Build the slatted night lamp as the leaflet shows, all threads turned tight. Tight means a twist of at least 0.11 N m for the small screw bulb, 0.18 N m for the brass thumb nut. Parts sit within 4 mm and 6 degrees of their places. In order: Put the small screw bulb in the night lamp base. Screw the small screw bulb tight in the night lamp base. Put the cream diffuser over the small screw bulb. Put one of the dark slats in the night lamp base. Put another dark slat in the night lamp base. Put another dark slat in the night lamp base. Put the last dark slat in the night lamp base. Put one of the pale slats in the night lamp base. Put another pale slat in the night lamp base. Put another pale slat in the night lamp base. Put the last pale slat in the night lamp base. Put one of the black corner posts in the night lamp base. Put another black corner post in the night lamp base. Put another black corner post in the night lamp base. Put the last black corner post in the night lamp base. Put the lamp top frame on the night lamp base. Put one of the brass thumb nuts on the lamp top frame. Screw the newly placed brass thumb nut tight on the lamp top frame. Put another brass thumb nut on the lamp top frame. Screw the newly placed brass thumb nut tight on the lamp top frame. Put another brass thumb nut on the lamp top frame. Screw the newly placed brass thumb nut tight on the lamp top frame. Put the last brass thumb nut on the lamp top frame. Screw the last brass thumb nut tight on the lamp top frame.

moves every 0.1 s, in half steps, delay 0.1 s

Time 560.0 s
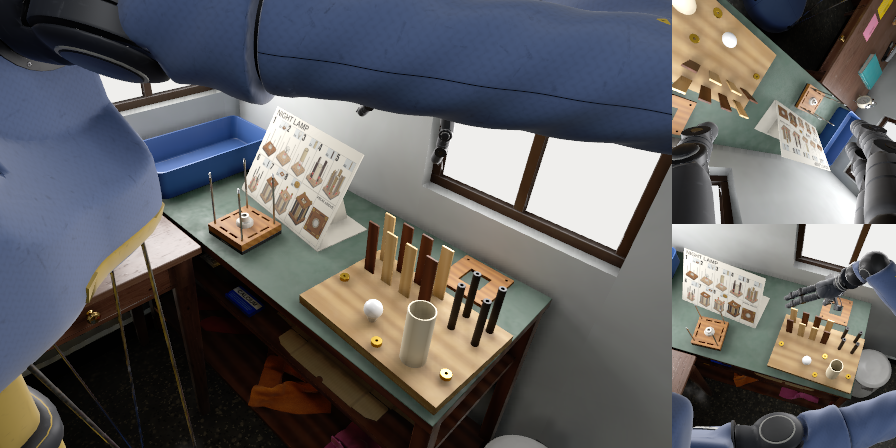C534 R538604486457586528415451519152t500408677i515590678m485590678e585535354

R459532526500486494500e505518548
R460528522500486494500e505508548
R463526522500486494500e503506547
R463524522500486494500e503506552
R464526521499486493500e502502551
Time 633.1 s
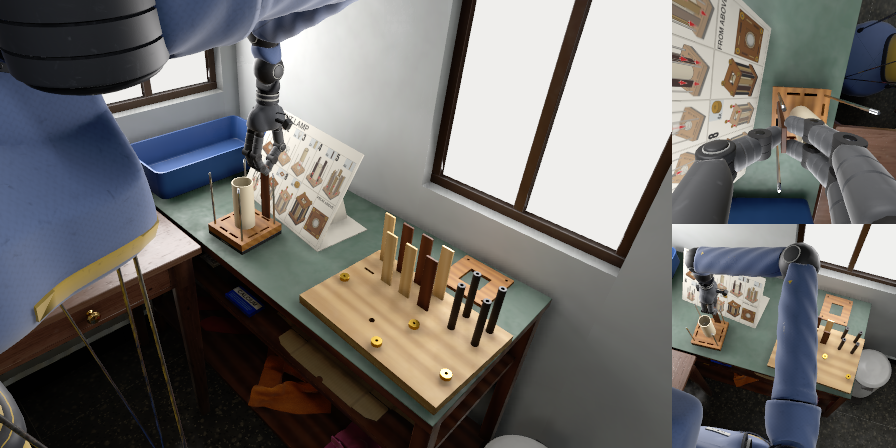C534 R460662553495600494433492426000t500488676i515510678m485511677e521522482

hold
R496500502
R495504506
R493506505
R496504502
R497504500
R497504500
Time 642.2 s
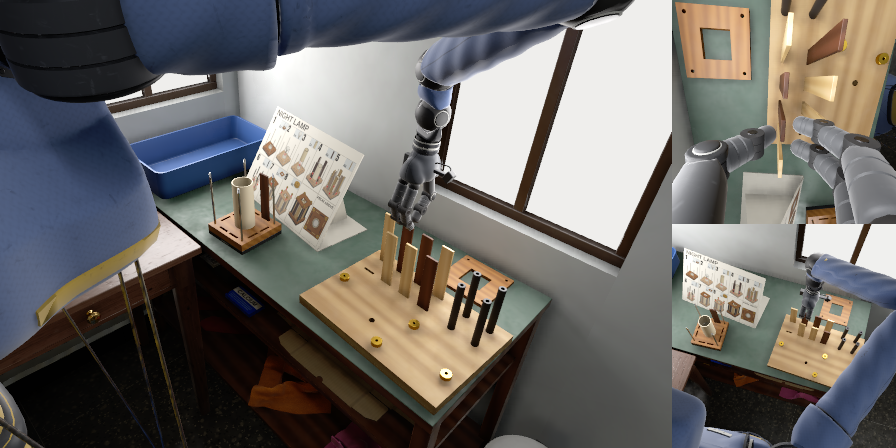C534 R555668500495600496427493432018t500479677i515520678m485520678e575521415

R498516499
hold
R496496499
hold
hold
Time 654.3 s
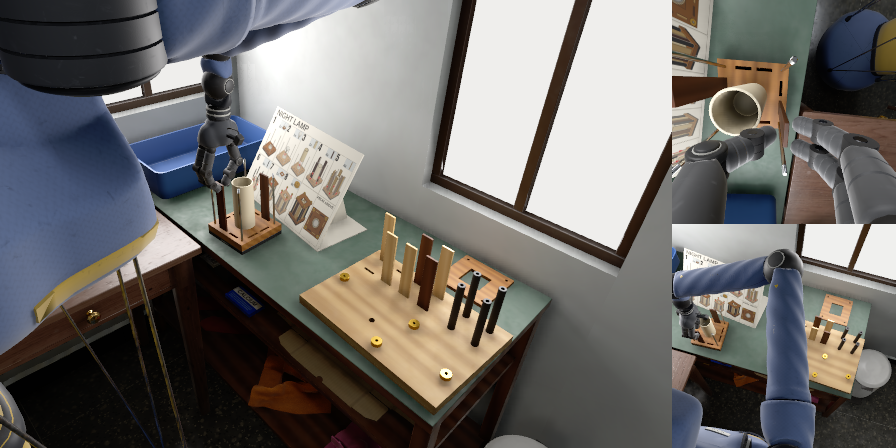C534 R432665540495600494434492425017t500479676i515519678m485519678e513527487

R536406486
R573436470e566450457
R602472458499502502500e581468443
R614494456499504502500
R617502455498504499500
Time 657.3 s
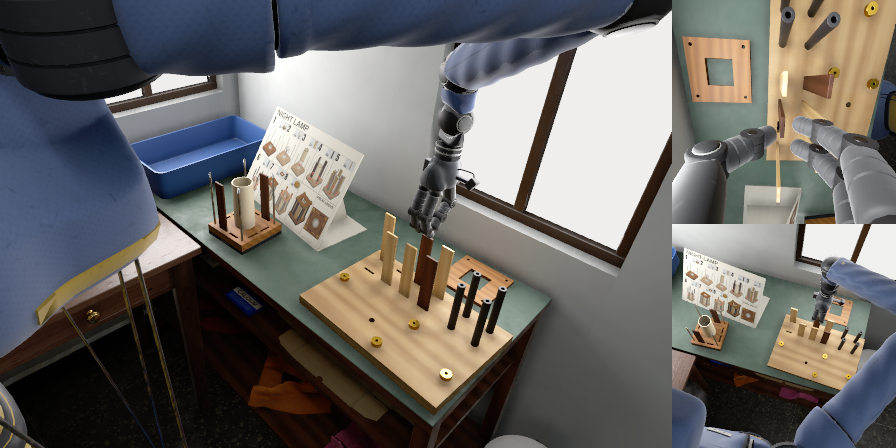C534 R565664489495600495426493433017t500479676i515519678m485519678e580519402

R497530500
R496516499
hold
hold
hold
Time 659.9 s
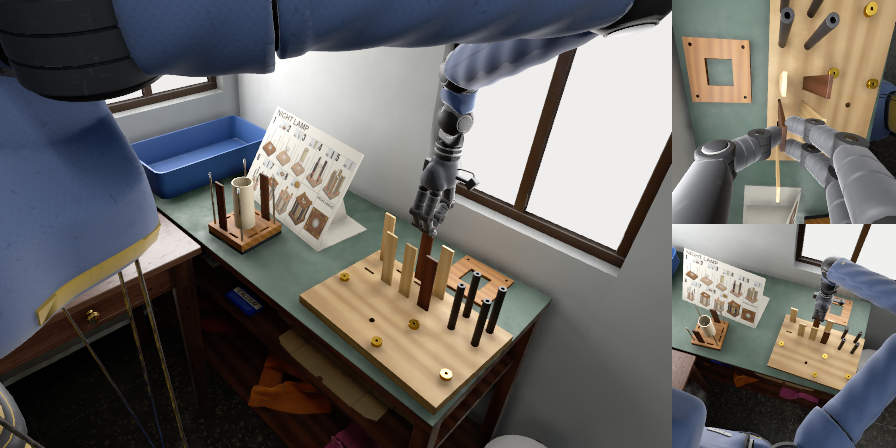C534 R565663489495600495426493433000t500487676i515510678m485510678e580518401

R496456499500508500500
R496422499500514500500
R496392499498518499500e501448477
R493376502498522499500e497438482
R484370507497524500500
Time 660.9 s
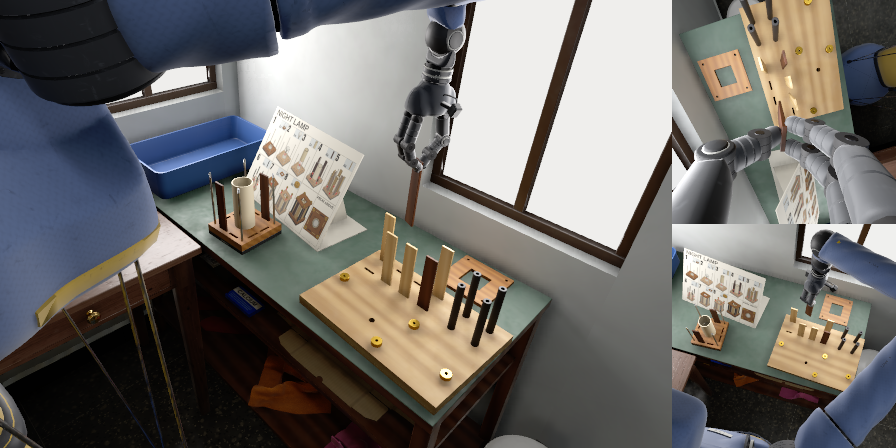C534 R547623499495600497407494463000t500487676i515510678m485510678e576500405

R381484562500524500500e471506583
R384484559502524501500e471506577
R383484560502524501500e466506579
R383486560502522501500e461508582
R380484563502522501500e457510584
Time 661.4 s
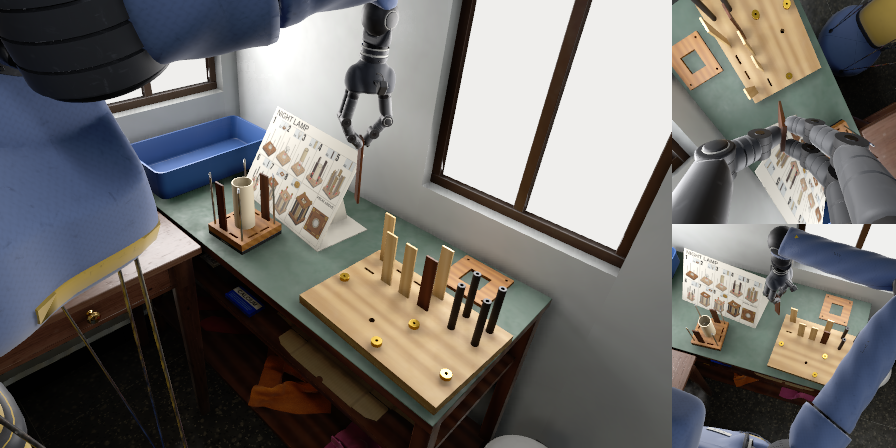C534 R516620516494600499401494486000t500487676i515510678m485510678e566500429

R383484563502524501500e444482587
R383484563502524501500e436470587
R383484563502522501500e437486583
R383484560502522501500e440508580
R385484560502524501500e436512577
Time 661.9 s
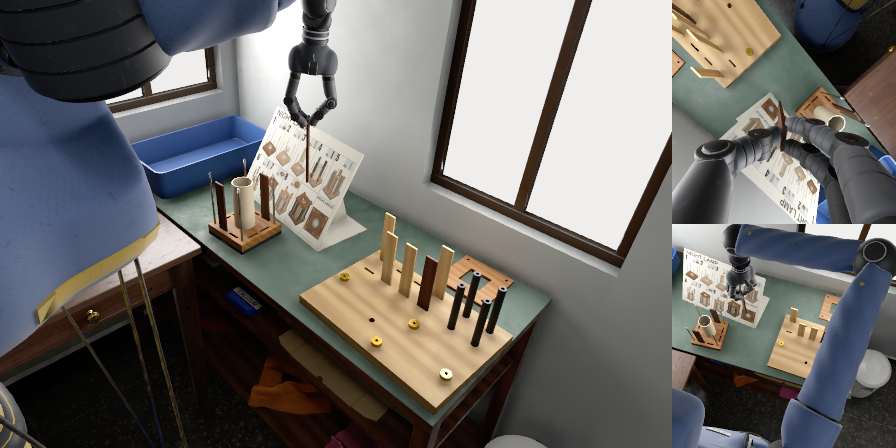C534 R487616532494600500400494505000t500487676i515510678m485510678e552495449

R384486561503524500500e427508579
R383484563503524500500e422510578
R383484563503522500500e422512573
R384494561503524500500e413516573
R384514559502528501500e405510571
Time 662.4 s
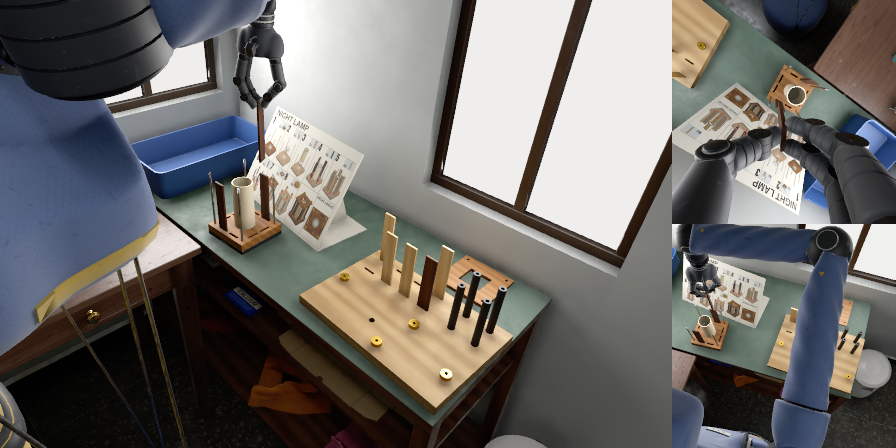C534 R456613550494600503404494527000t500487676i515510678m485510678e531497470

R411546545502528501500e419514557
R451588524502526501500e452550541
R482620508502526501500e482588527
R500630500502524501500e496600517
R503626497500522503500e502598510
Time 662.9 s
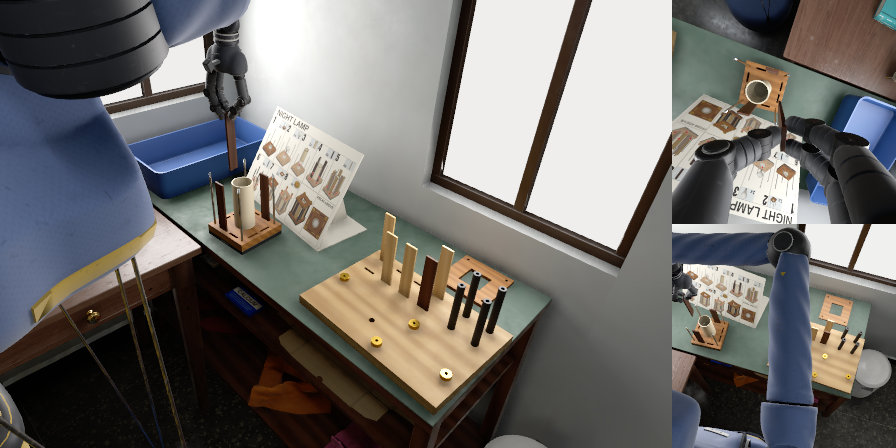C534 R437631560495600504414494551000t500487676i515510678m485510678e513507485

R501624496500522503500e496596507
R500602497502518501500
R500574494501512498500
R500540497501508498500
R498514499
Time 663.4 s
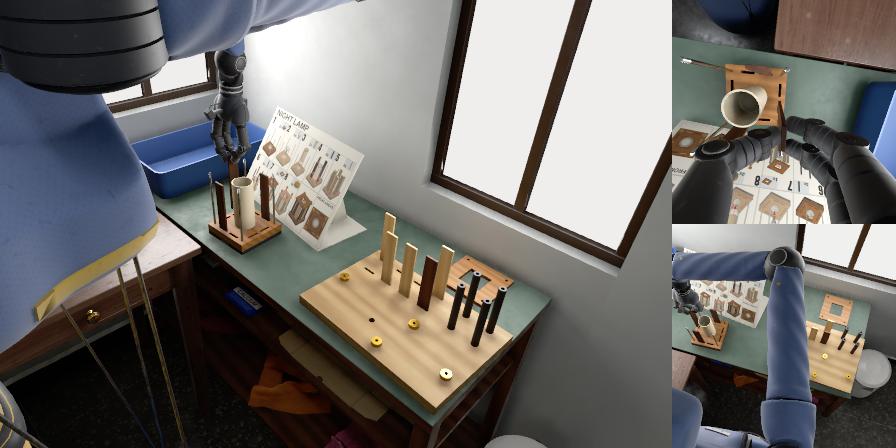C534 R437661560495600504425494566000t500487676i515510678m485510678e511530487

R500502497
hold
hold
hold
R497498500
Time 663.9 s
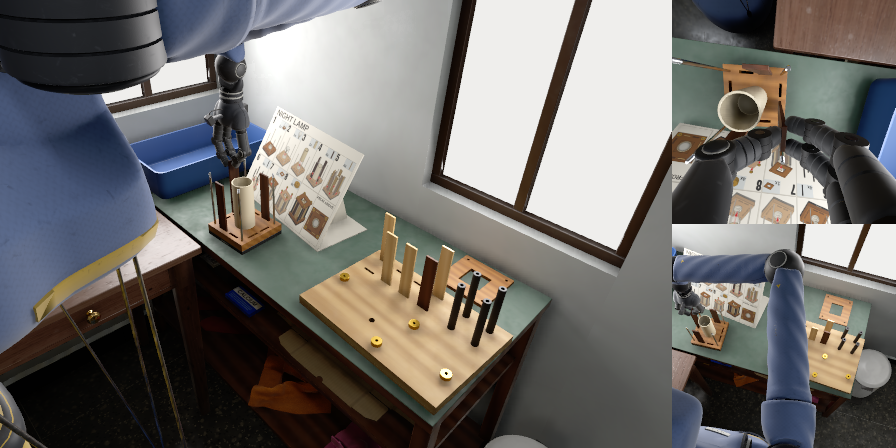C534 R437662560495600504426493567000t500487676i515510678m485510678e512530487

R497502503
R500504506
R500506503
R499504502
R497504500
R498504499
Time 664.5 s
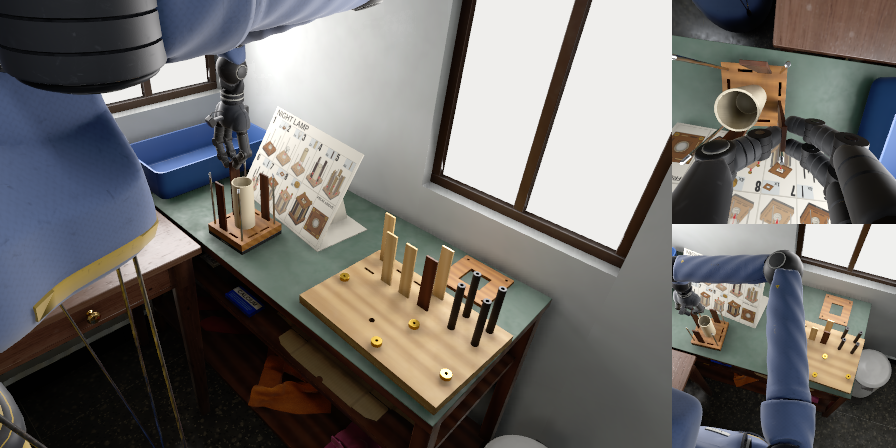C534 R438664561495600504426493567000t500487676i515510678m485510678e511532487

R498506499
R498506499
R497506497
R497508497
R497508500
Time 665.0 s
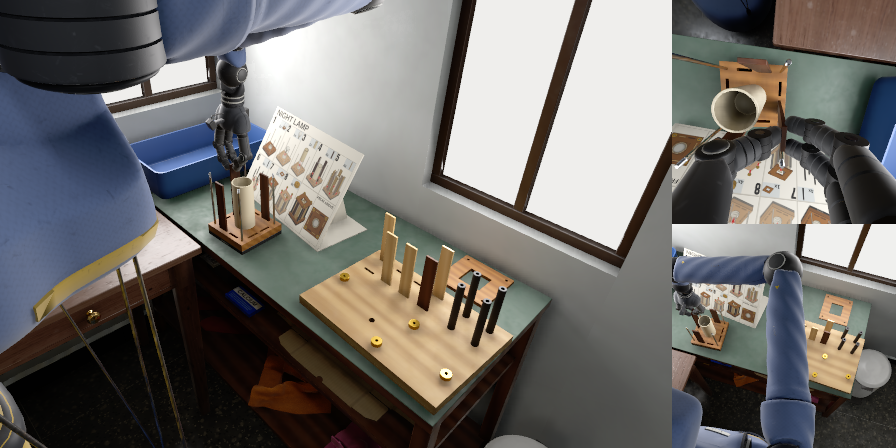C534 R438666561495600504426493567000t500487676i515510678m485510678e511533487

R497508500
R498508499
R498508499
R498508499
R497508500
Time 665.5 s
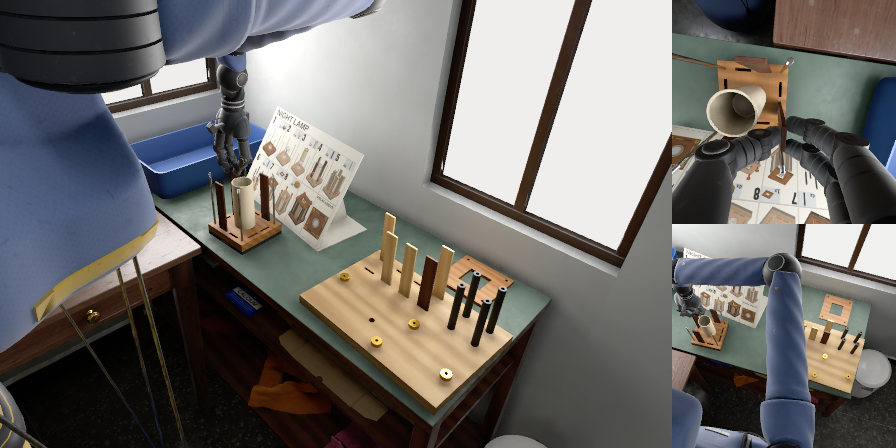C534 R438669561495600504426493567000t500487676i515510678m485510678e510535488

R497508500
R497508500
R498498499
hold
hold
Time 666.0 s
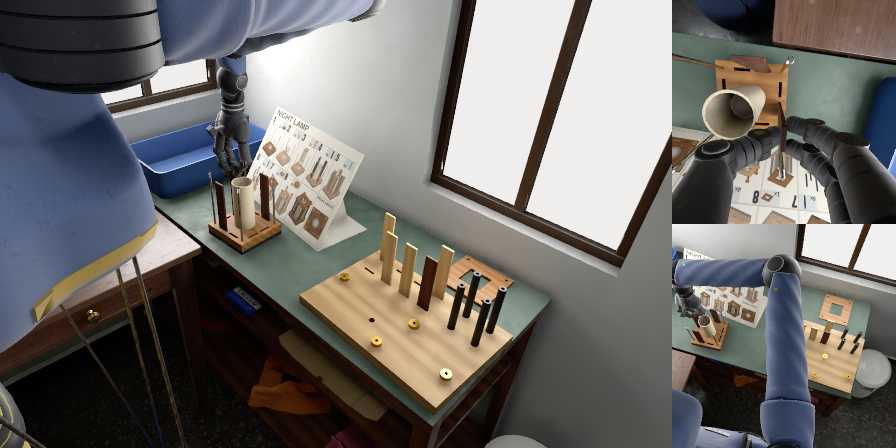C534 R438670561495600504426493567000t500488676i515510678m485510678e510536488

hold
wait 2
Rt500515493i500488495m500489496
Rt500506498i500495499m500496499
Rt500499500i500501500m500501500
Rt500498500i500502500m500502500
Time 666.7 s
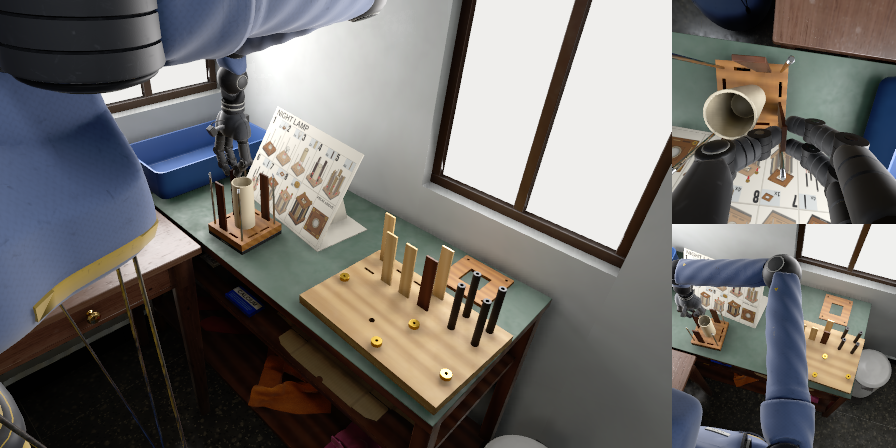C534 R438670561495600504426493567002t500486676i515511678m485511678e510536487

Rt500497499i500503499m500503499
Rt500496500i500504500m500504500
Rt500494500i500506500m500507500
hold
Ri500504500
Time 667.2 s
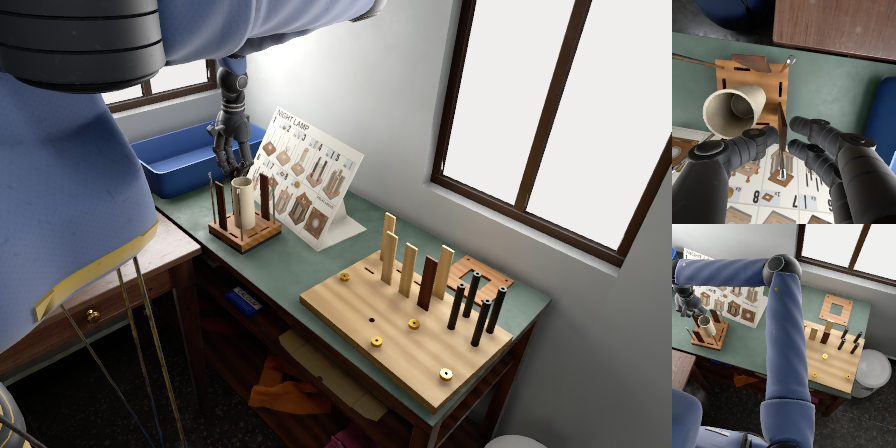C534 R438670561495600504426493567014t500481676i515517678m485517678e510536487

hold
R497494500
R497474500
R498448499
R509420489500498500500
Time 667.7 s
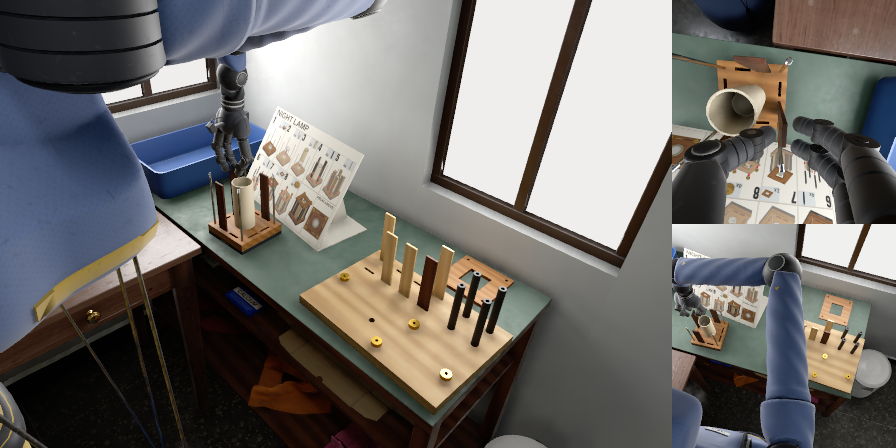C534 R438666561495600505426493567018t500479676i515520678m485519678e511535487

R521402479500496500500e537434482
R554422459500484500500e560434464
R583460437499468502500
R600490423497462500500
R603500422498464499500e587476432
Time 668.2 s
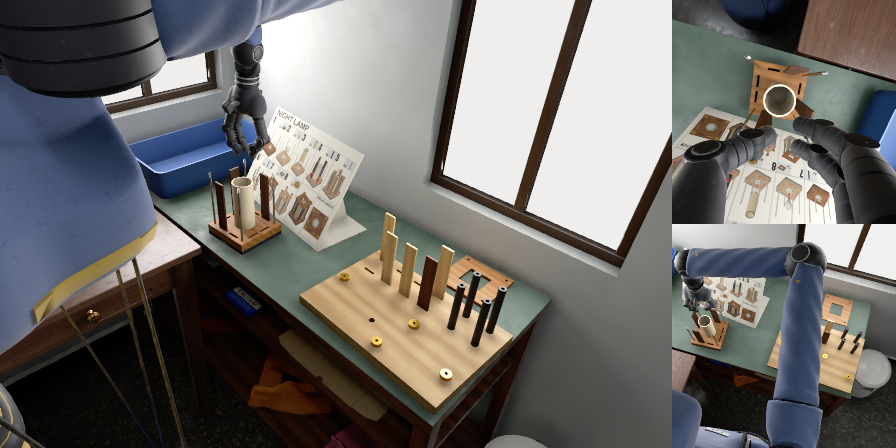C534 R452649551494600504416493554018t500479676i515520678m485519678e525520479

R599506424498466499500e579478433
R600504423498466499500e578482427
R598506423497464500500e576482423
R600506423497464500500e569480422
R601504426498466499500e566482420
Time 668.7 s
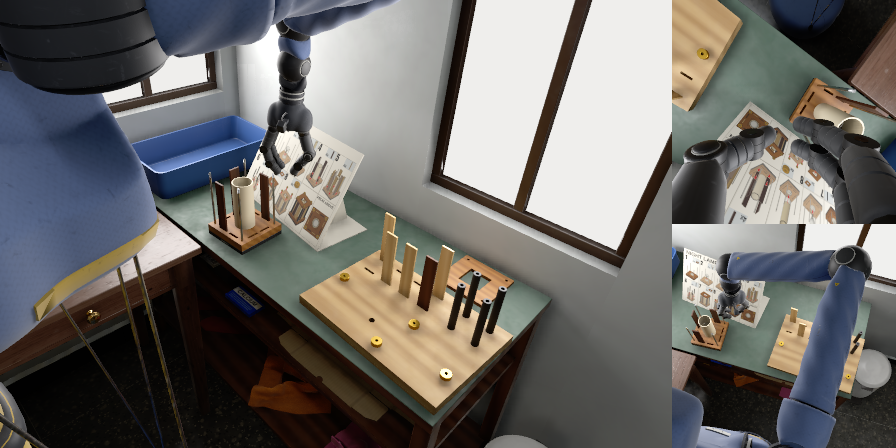C534 R480651530493600502403493523018t500479676i515520678m485519678e547514459

R599504424500466500500e563484417
R599502424500466500500e556480416
R602504424498466499500e552484418
R600504423498466499500e547486417
R601502426498466499500e544480414
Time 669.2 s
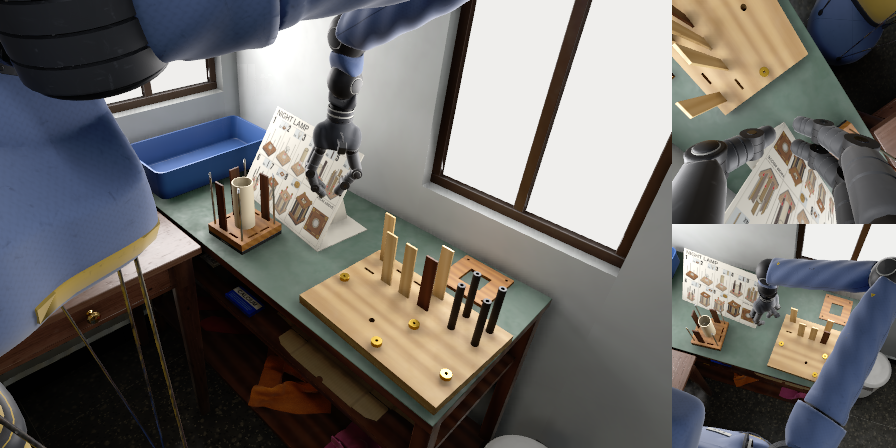C534 R508653509493600500401493491018t500479676i515520678m485519678e564508436

R596506424498466499500e540490416
R598502426498466499500e536488418
R599504424498466499500e533486415
R599504424501466498500e529490414
R598502426501468498500e525492419
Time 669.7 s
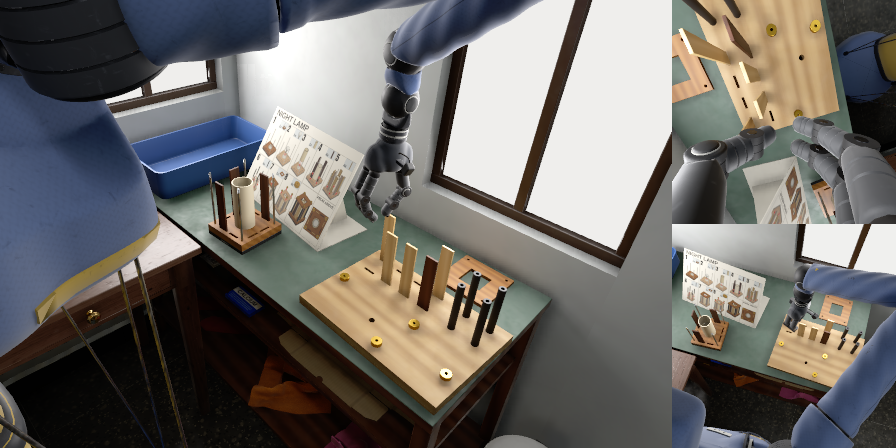C534 R539655486493600498410493456018t500479676i515520678m485519678e576503407

R596504427498468499500e529518411
R588512434498468499500e533558400
R582524436500468497500e529580401
R560532454500478497500e519574432
R528536477e509562468
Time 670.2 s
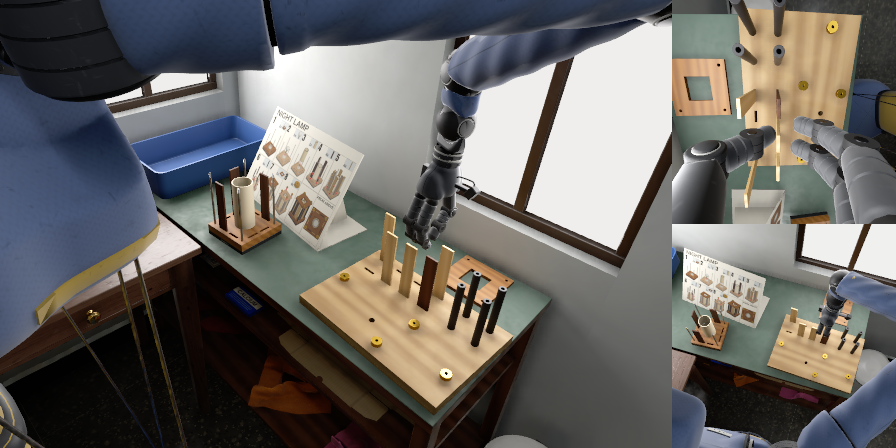C534 R561659469494600496425493434018t500479676i515520678m485519678e583512385

R507522495e503542490
R497506500e502516494
Re500506500
hold
R497498497
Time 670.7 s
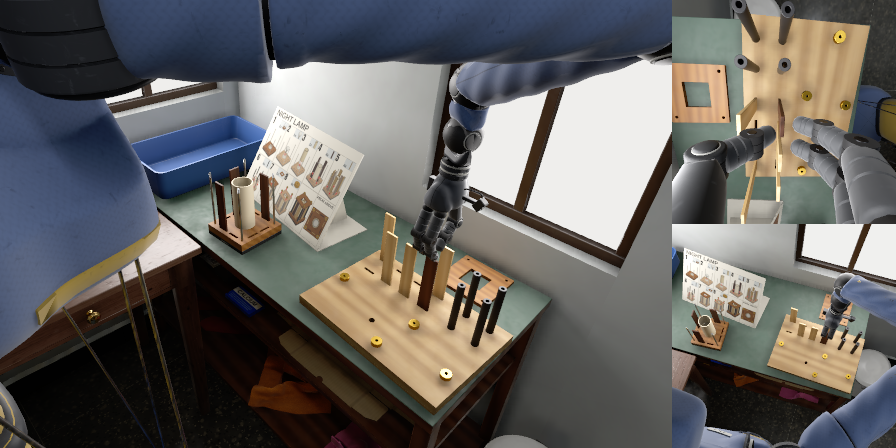C534 R564663468495600496426493433018t500479676i515520678m485519678e584520381

R498512499
R498530499
R497536500e500534506
R497532500e501544498
R496518499e501536496
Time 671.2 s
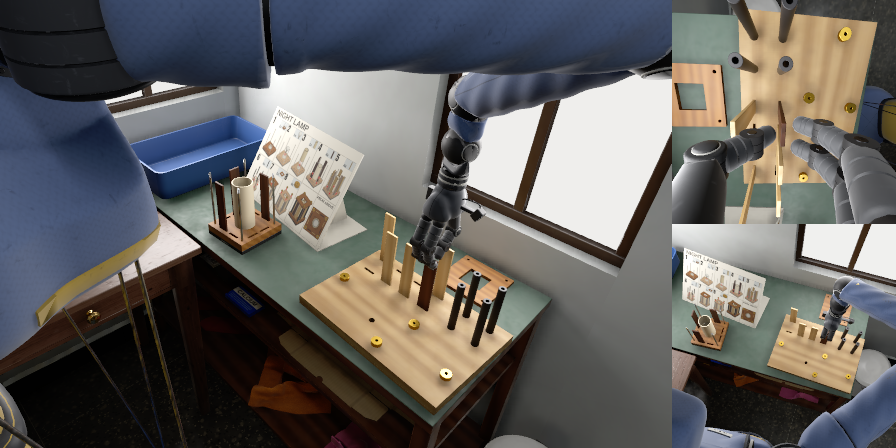C534 R564670468495600495426493433018t500479676i515520678m485519678e584524382

hold
hold
hold
hold
R498498499t500501500i500498500m500498500
Rt500504500i500495500m500495500
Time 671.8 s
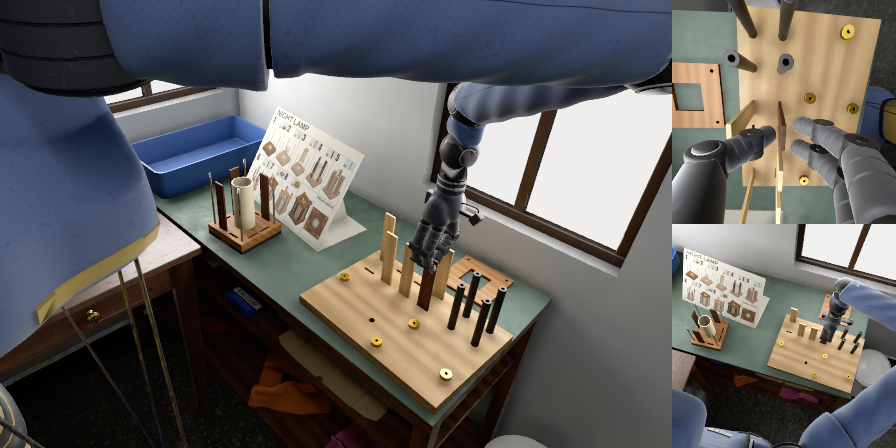C534 R564672468495600496426493433018t500479676i515520678m485519678e584528381

hold
Rt500504500i500495500m500495500
Rt500504500i500495500m500495500
Rt500504500i500495500m500495500
Rt500504500i500495500m500495500
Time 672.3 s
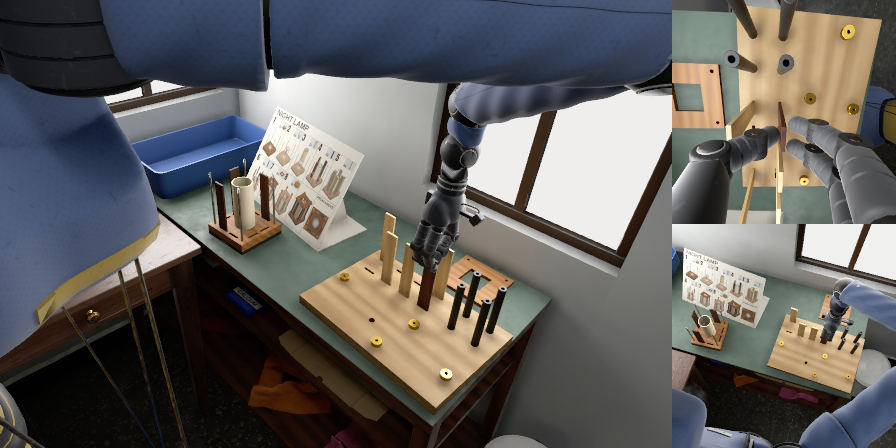C534 R564672468495600496426493433007t500484676i515513678m485513678e584528381

Rt500499500i500498500m500498500
Rt500505498i500496498m500496498
Rt500513494i500491495m500491495
R497496500t500519491i500486494m500486494
R497482500i500487494m500487494
R499466502
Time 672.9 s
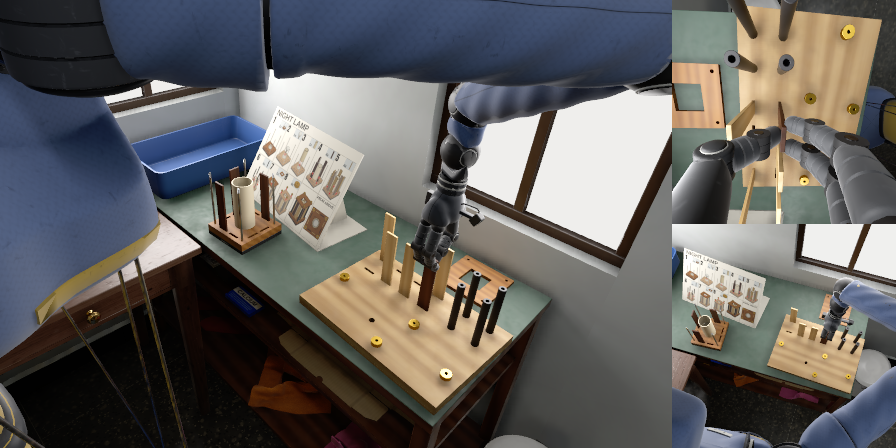C534 R564671468495600496426493433000t500487676i515510677m485510677e584528381

R497458500
R497460500
R497472500
hold
hold
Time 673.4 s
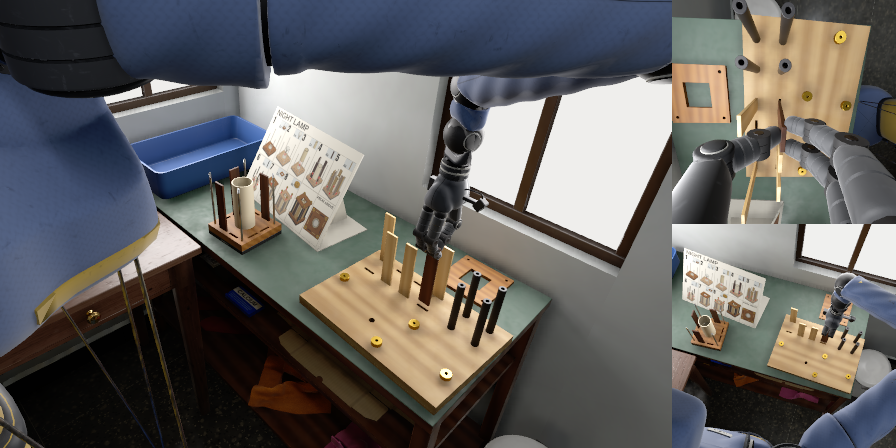C534 R564663468495600496426494433000t500487676i515510677m485510677e584524378

R497468500500494500500
R498436499500486500500e502466486
R497402497502480501500e500450479
R494380498502474501500e498444475
R497366500500472500500e497440476
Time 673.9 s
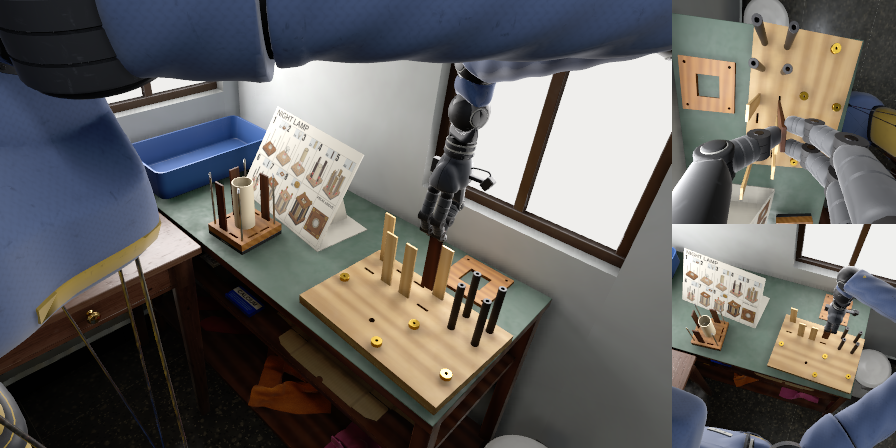C534 R564644468495600497436494423000t500487676i515510677m485510677e584514373

R493366505499472502500e496444483
R465382520499468502500e492444512
R433408538499466502500e487444549
R406442557497466500500e480434585
R387470567497468497500e474446610
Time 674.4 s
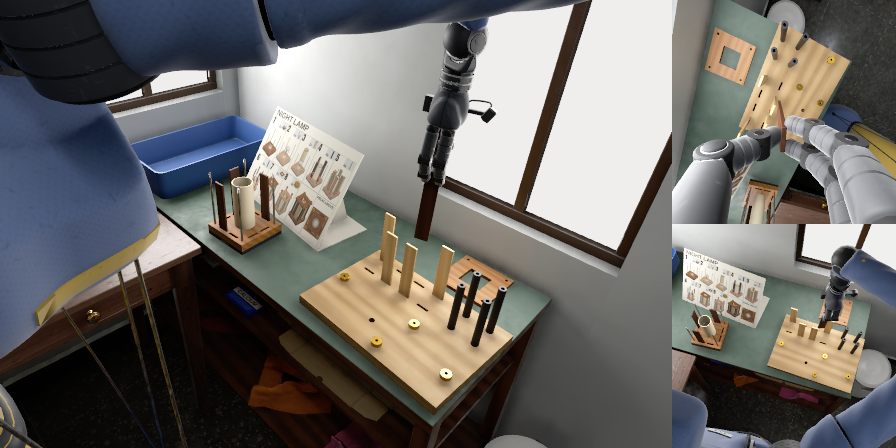C534 R555618473496600496459495409000t500487676i515510677m485510677e583501375

R379486570498470499500e472470616
R382490567500472500500e471484607
R384490564500472500500e467486606
R383490563500472500500e462490609
R380490566500470500500e453492613
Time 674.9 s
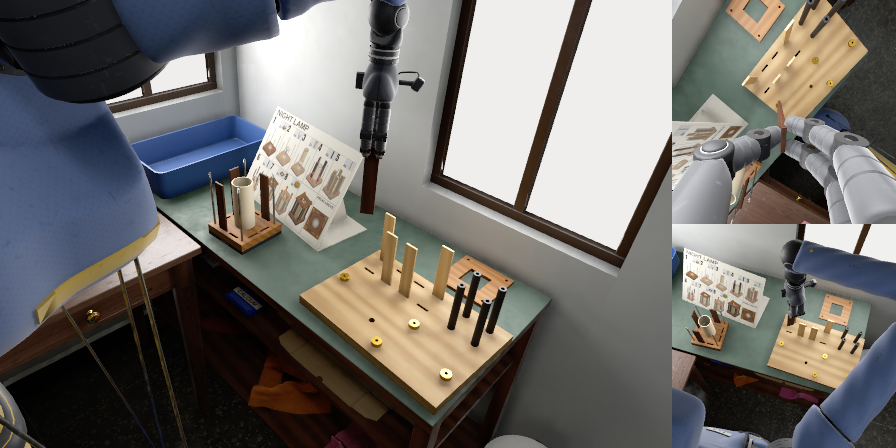C534 R521615494499600494488494401000t500487676i515510677m485510677e572490412

R379490568500470500500e447494615
R379492568500472500500e442496611
R382490567501472498500e436492606
R383490566501472498500e428490602
R382490567500472500500e421492601
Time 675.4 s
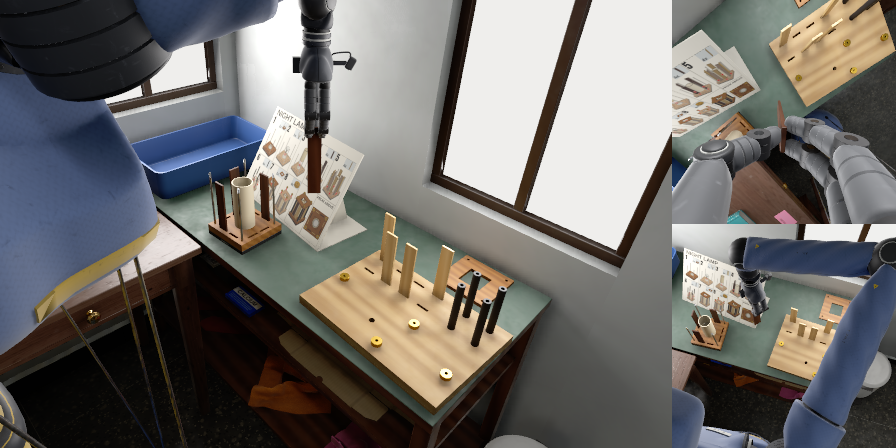C534 R489613513503600494516493401000t500487676i515510677m485510677e553486444

R386490566500472500500
R383494566503470500500
R384506564503468500500
R394528559501468498500e413516583
R425570541500468500500e434538567
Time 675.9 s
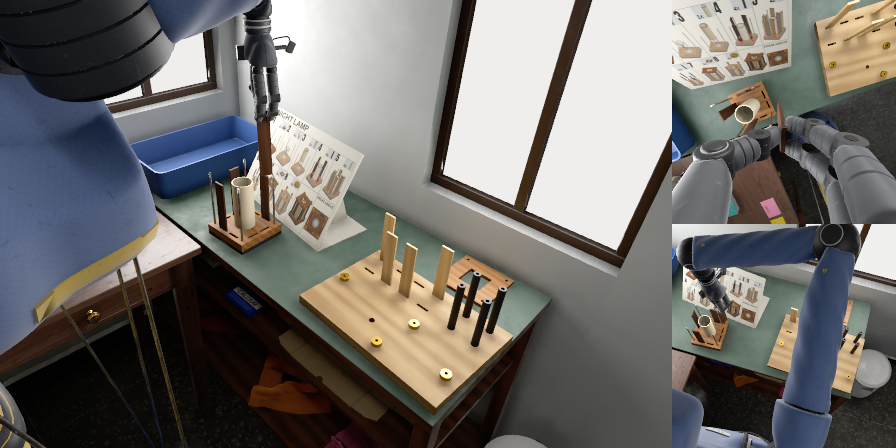C534 R461614529505600494540493409000t500487676i515510677m485510677e534486465

R465606520502468501500
R490628505502468504500
R501630498500472503500
R501628496502474501500
R498616496502476501500
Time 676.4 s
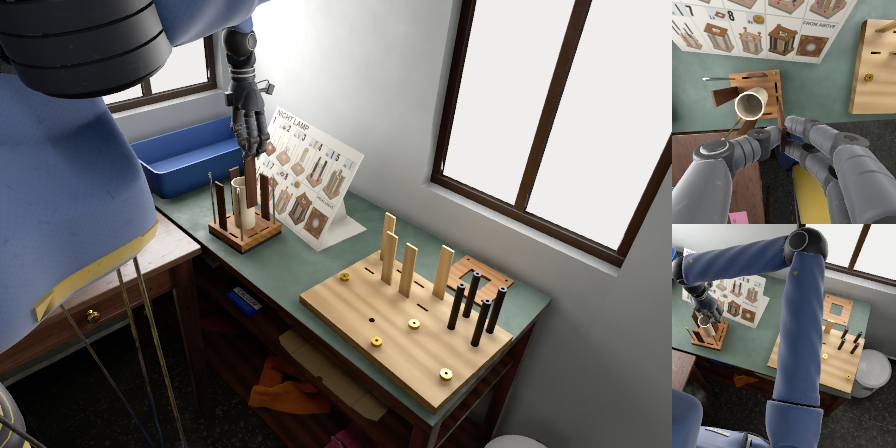C534 R454648534505600494567492426000t500487676i515510677m485510677e522507480

R500590497502480501500e501570508
R500558497503486500500e503554503
R500526497
hold
R500498500500500500500
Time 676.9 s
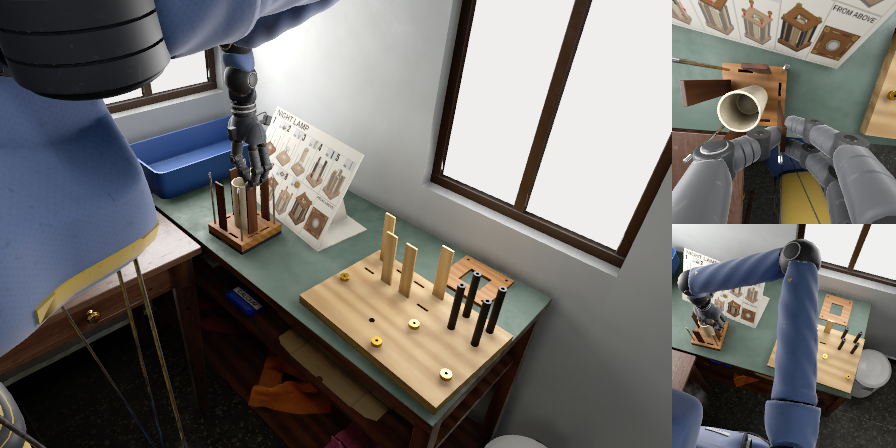C534 R454662533505600495574493434000t500487676i515510677m485510677e521518481

hold
hold
hold
R495502496
R495506493
R497506495
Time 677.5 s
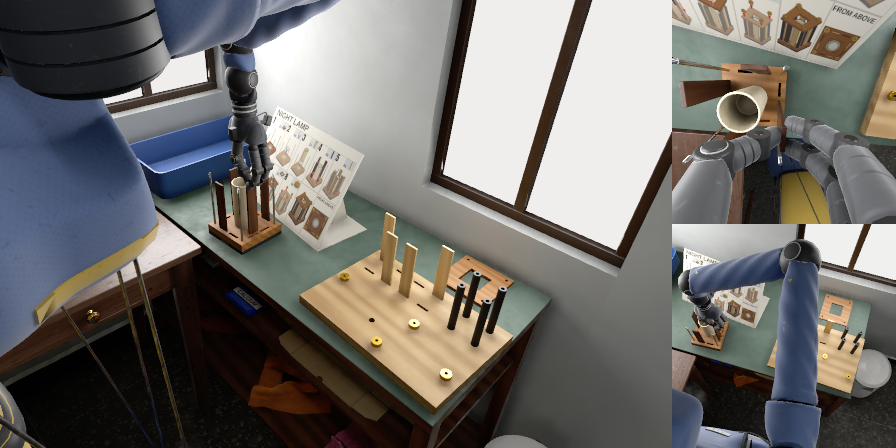C534 R454663533505600495574493434000t500487676i515510677m485510677e521518481

R498504499
R497504500
R497504500
R497504500
R498504499
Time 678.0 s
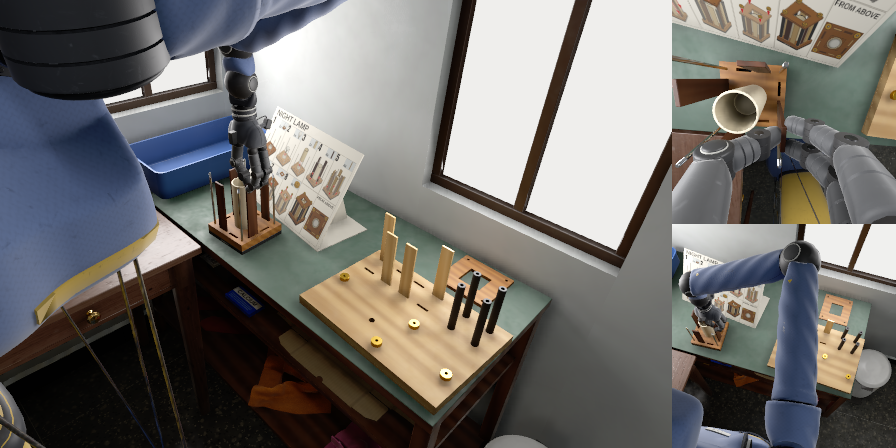C534 R454665533505600495574493434000t500487676i515510677m485510677e521520482

R497506497
R496508499
R497508500
R497508500
R496508499
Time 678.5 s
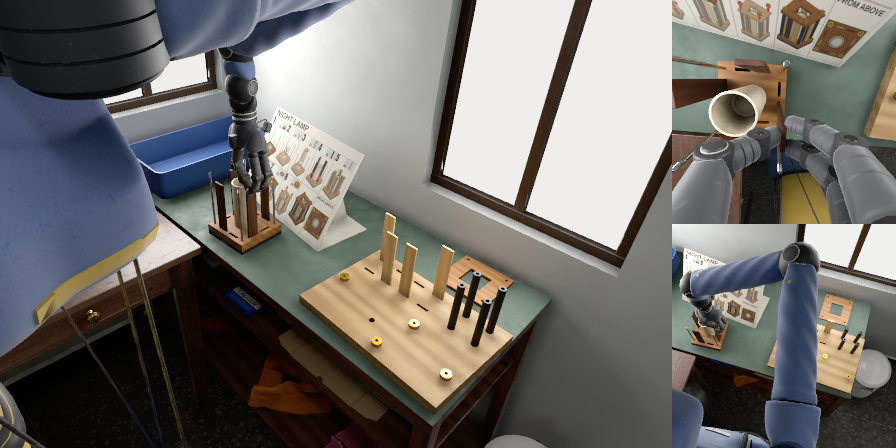C534 R454667533505600495574493434000t500487676i515510677m485510677e521521482

R497508497
R498508499
R497508500
R497508500
R497508500
